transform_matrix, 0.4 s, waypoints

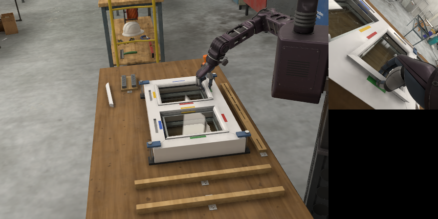R 432 -189 923, -16 -7 -98, 85 50 -17, 14, tips 12 26 104, 20 53 105, 5 53 105, -9 36 47, -18 35 43. Base. Camera 3 1165 1675, 37 -77 -52, -91 -40 -5
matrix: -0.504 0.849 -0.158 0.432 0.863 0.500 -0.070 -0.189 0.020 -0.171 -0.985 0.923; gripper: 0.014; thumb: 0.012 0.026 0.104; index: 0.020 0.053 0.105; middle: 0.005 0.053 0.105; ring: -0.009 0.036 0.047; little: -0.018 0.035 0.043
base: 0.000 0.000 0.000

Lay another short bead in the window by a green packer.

matrix: -0.505 0.848 -0.159 0.431 0.863 0.501 -0.069 -0.188 0.021 -0.172 -0.985 0.924; gripper: 0.025; thumb: 0.012 0.020 0.104; index: 0.020 0.058 0.105; middle: 0.005 0.059 0.105
